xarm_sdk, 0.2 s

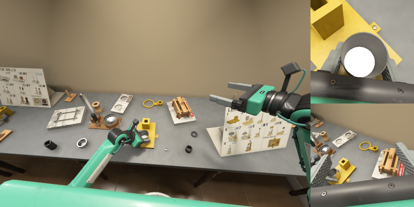R 479 -208 430, 69 64 -33, 67 -74 -1, 110. L 483 99 44, 45 -53 -72, -76 -65 0, 58. Base. Camera 134 6 702, 69 6 -72, 9 -100 0
right.set_servo_cartesian([479.2, -208.4, 429.8, -177.7, -70.5, 40.2])
right.set_gripper_position(850)
left.set_servo_cartesian([482.9, 99.1, 44.1, 180.0, -44.2, -49.3])
left.set_gripper_position(445)
base.move(0.0, 0.0, 0.0)

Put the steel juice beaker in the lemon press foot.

right.set_servo_cartesian([479.2, -208.4, 429.8, -177.9, -70.5, 40.4])
left.set_servo_cartesian([483.3, 98.7, 44.4, 180.0, -44.1, -49.3])
left.set_gripper_position(620)
